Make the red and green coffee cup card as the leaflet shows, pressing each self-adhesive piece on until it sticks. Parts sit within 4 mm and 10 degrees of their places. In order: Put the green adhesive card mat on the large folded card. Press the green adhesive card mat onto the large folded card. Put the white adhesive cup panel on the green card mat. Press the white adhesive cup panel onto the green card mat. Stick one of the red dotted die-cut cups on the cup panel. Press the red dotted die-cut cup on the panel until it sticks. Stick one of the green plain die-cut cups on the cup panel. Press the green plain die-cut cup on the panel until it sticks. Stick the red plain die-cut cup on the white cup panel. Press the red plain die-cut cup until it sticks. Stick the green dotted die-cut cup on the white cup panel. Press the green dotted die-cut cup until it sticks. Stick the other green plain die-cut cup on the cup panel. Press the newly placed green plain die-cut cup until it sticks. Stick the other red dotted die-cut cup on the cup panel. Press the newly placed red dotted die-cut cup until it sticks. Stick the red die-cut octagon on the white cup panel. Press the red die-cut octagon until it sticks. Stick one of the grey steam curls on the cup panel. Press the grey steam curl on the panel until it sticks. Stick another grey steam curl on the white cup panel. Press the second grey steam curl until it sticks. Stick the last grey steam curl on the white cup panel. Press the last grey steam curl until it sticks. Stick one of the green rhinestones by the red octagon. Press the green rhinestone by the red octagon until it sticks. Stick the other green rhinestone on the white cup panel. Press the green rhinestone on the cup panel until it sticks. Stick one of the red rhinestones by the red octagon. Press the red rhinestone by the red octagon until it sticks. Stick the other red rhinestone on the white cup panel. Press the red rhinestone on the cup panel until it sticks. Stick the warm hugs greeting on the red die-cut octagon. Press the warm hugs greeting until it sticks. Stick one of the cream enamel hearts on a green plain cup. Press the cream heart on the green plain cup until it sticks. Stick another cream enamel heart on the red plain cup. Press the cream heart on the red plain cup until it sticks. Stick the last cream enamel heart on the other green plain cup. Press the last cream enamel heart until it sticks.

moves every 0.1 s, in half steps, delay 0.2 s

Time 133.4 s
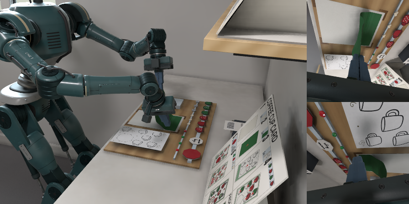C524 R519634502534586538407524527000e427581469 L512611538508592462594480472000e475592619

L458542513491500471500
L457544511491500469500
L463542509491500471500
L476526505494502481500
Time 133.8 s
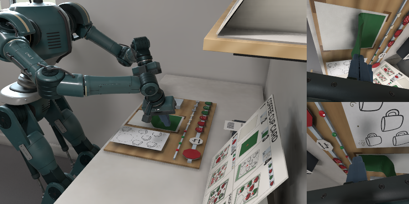C524 R519634502534586538407524527000e427581469 L503620541527586457588460474000e470602628

L490510503
L498502501499500498500
hold
hold
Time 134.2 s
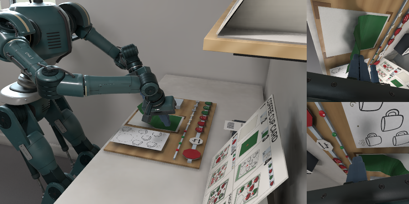C524 R519634502534586538407524527000e427581469 L499625542537581454582449476000e465608635

L500500500501500502520
L498504499500500500500
L486518502497500490500
L473534508495500483500e468534526
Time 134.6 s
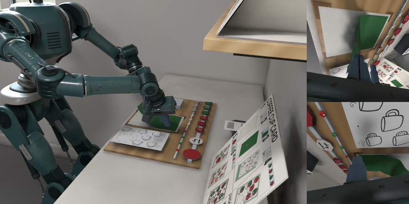C524 R519634502534586538407524527000e427581469 L499625542537581454582449476005e465608635

L469542509495500483500
L471544509495500485500
L477542507496500489500
R501500504 L483540505498500494500
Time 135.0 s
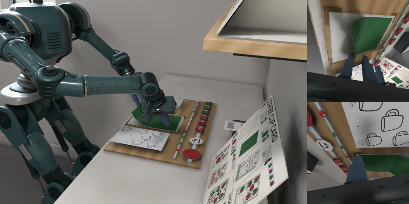C524 R519634502534586538407524527000e427581469 L494632544546575452576439478020e460613640

R507504523498500501500 L486532502e498500513
R515510548496500501500 L488524502e515482514
R522516571495502504500 L488514502e521476513
R527520582493502504500 L487506506e522476512
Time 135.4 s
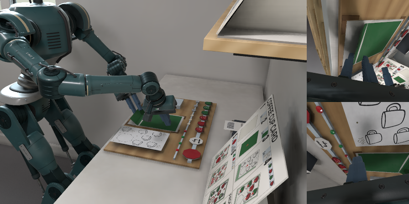C524 R520634506533587537407524527000e428582470 L490640545549572451574436478020e456616644

R529524587492502502500 L481502506e524472511
R528528585492502502500 L478498509e526466511
R521532569492502502500 L471488513e523468514
R515532548494502502500 L467476521e520470517
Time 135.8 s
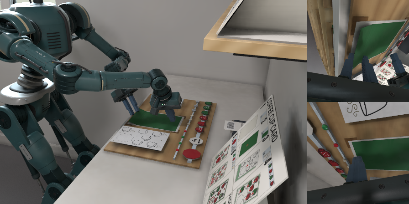C524 R526639524532589532407523527000e436582481 L486641546549572451574436478020e461611647

R508524525 L482460529500502506500e518466526
R502518508500500500500 L505446538502502512500
R500512500 L523444549501502516500
R500508500 L532448557501502518500
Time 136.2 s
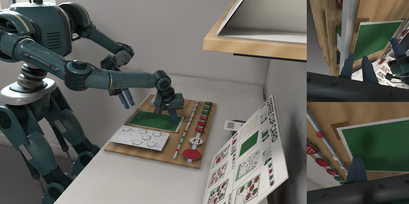C524 R528645532531591529407523527000e441583493 L481635551546574451575438478020e465604651

R500508500 L536452562501502518500
R500510500 L538456564501502516500
L541464567501502516500
L541470567501502516500
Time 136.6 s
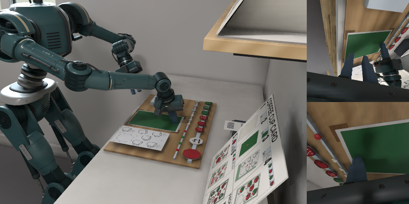C524 R528646532531591529406523527000e441584493 L488623564536579451582448476020e467593663

L534476557500502515500
L522486544499502511500
L512494526500500506500
L505500511
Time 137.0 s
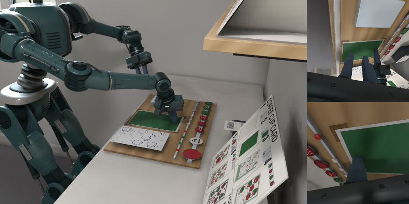C524 R528646532531591529406523527000e441584493 L496617577526583450587458475020e464583675

hold
L502502501
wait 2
R497508503
R479510515
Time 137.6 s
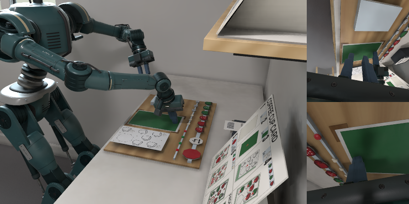C524 R528646532531591529407523527000e441584493 L497616579524583450588459475020e462582678

R456510526
R438514531
R433514527
R432514523
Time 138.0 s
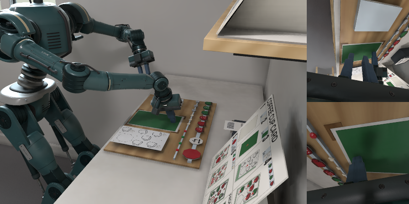C524 R525646534532590529407524527000e440585489 L497616579524583450588459475020e462582678

R431514521
R429516522
R429516522
R427516522
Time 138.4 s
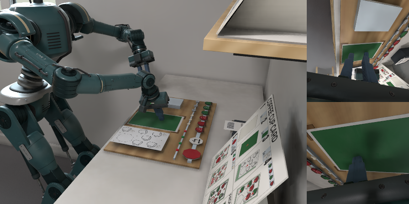C524 R513646539533590529407525527000e434586480 L497616579524583450588459475020e462582678

R427516522
R427518522
R431518521500498508500
R450518515
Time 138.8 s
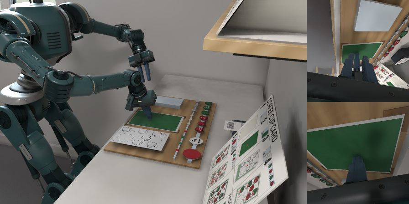C524 R501646543534590529407526528000e429587474 L497616579524583450588459475020e462582678

hold
R483516505
hold
R486514509
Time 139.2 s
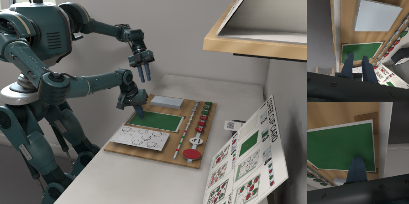C524 R493646545533590529407526527000e427588472 L497616579524583450588459475020e462582678

R492510523
R499506544
R504506561
R515506556
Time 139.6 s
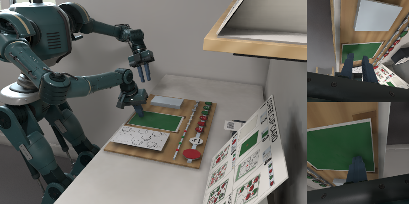C524 R493646546532591528407524527000e428587473 L497616579525583450588459475020e462582678

R534506529
R554504500
R568504481
R570502476
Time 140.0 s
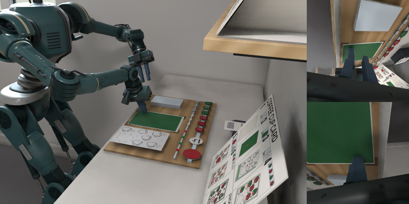C524 R497646555530591529406522526000e433588481 L496616580525583450588459475020e462582678

R568502475
R566502478
R566502478
R566502478
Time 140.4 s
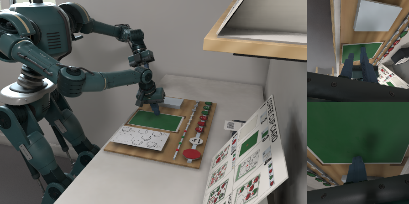C524 R512646550529591529406522527000e437587486 L497616580525583450588459475020e462582678

R566502478
R561502475
R536504462
R512504444
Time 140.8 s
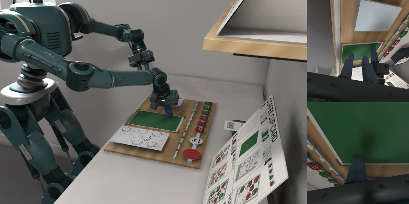C524 R524646546529591529406522526000e442585496 L497616579525583450588459475020e462582678

R500504431
R495506430
R494506433
R491506436
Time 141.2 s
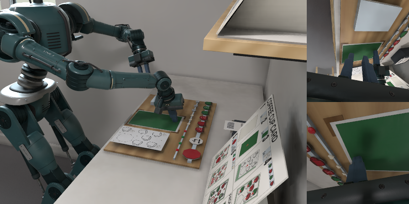C524 R528646534530591530406522526000e442584495 L497616579525583450588459475020e462582678

R472506465
R451508496
R436508516
R431508521
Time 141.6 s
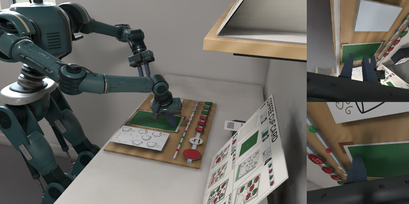C524 R525646524531591529406523527000e438585487 L497616579524583450588459475020e462582678

R432508523
R432508523
R432510523
R432510523
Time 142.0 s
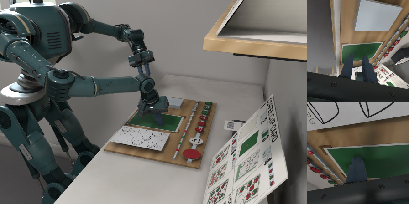C524 R512646527532591529407524527000e431586476 L497616579524583450588459475020e462582678

R430510524
R428510524
R428510524
R432510523
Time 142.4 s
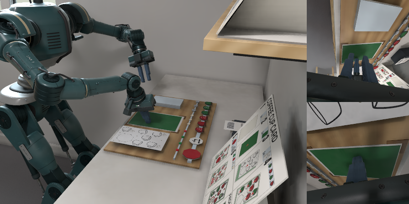C524 R499646531532590528407525527000e425587469 L497616579524583450588459475020e462582678

R453508518
hold
hold
hold
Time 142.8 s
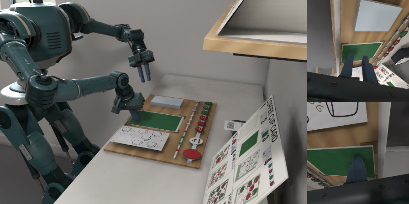C524 R489646534532590528407525527000e420587465 L497616579524583450588459475020e462582678

R500496508 L524504490501500504480
R514486510 L553510482500502506500
R551484516 L573520473499502509500
R579488518 L585528470499502511500
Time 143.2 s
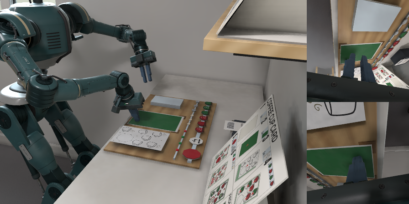C524 R489646534531591529407523527000e420587465 L499617579524584451588460475014e463582676

R587498519 L590534466500502513500
R579508518 L592538466500502513500
R552514513 L588544465499502511500
R525518507 L582546468499500509500
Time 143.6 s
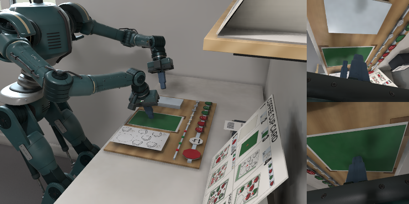C524 R506644538530591529406522527000e430586475 L519623571514585449591469473000e470585664

L560544477500500508500
R500504500 L538536486499500504500
R500488500 L521522494501500502500
R497470497499500498520 L508510498
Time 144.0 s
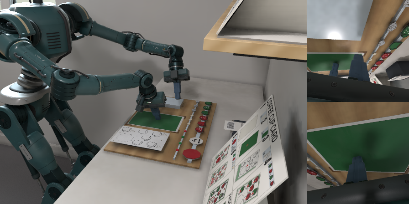C524 R511646540530591529406522527000e434587481 L534633565507586449593476473000e476587646

R479458487497500490500 L502502499
R459462475495500485500
R440470456493502477500
R425476439489502472500
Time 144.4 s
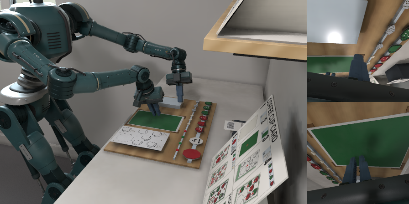C524 R508640538534590528407527526013e432585477 L536635565507586449593476473000e476588642

R417480433489500470500
R416486432491500471500
R417492427491500471500
R418496425489500470500
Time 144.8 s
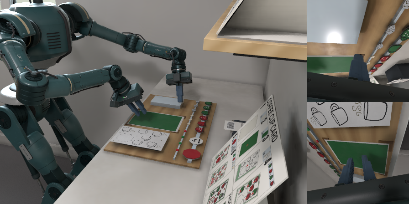C524 R492634525553582521416548524020e415583460 L536635565507586449593476473000e476588642

R420500424489500470500
R428504428491500471500
R454508451494500481500
R482510474495500491500e456508499
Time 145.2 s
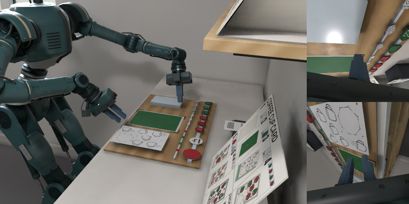C524 R476633510569571516427566520020e388581447 L536635565507586449593476473000e476588643

R496510489498500492500e465534509
R495510489498500494500e457548515
R493510483498502494500e457544517
R495508485e470526511
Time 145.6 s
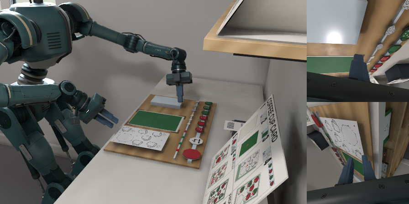C524 R469635503576563514435574518020e374583446 L536635565507586449593476473000e476588643

R500504492e485514507
hold
hold
hold
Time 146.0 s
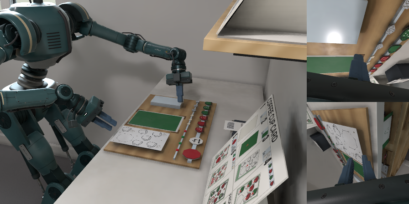C524 R468636501577562513437575518020e367589448 L536635565507586449593476473000e476587642

R509520501498500499500e498530513
R518536499e496554526
R520532496e500544521
R517516495
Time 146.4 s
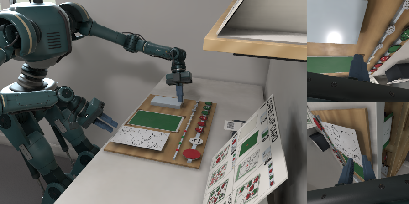C524 R469638501578562512437576517020e367592450 L536635565507586449593476473000e476587642

R518506497
R516500497
R510490497
R503482497
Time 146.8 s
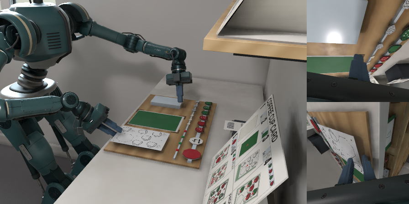C524 R474642500578562512437576517020e368598453 L536635565507586449593476473000e476588643

R503480497
R506482498500500500480
hold
hold
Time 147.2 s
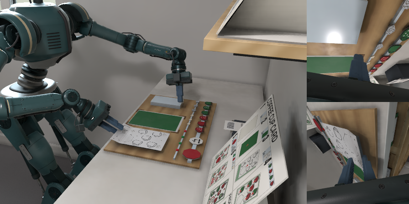C524 R475639499578562512437576517020e369597452 L536635565507586449593476473000e476588643

hold
R500496500
R504482499502500508500
R510466497505500515500
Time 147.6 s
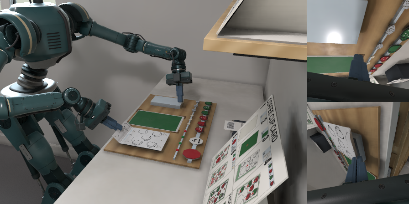C524 R475638499578562512437576517000e370597452 L536635565507586449593476473000e476588643

R523460493508500525500
R534458489507500531500
R548442485508500533500
R557430482509500535500
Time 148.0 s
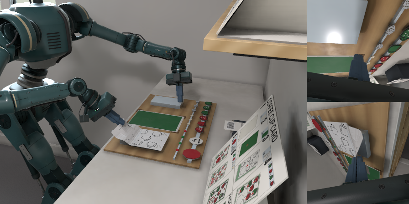C524 R478631498568572515427565520000e376593450 L536635565507586449593476473000e476588643

R561420481509500537500
R566418482509500535500
R564418484508500533500
R560420484507500531500
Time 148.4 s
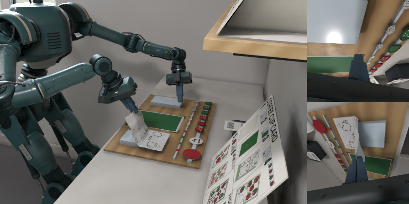C524 R491616494546586521412541524000e397589452 L536635565507586449593476473000e476588643

R558430484508500525500
R557444489505502517500
R551464518501502510500
R547484550
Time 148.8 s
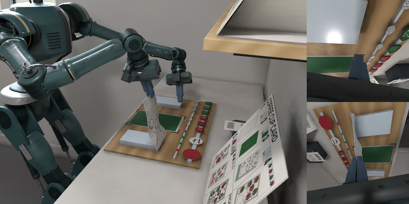C524 R504599491527592527406520526000e420578461 L536635565507586449593476473000e476588643

R544500574
R541508586
R537512587
R533514582
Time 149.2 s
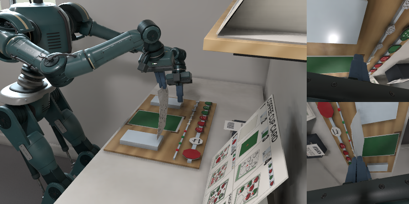C524 R514596503524593526405517527000e432572471 L536635565507586449593476473000e476588643

R522518566
R509524550
R486526536
R467526529
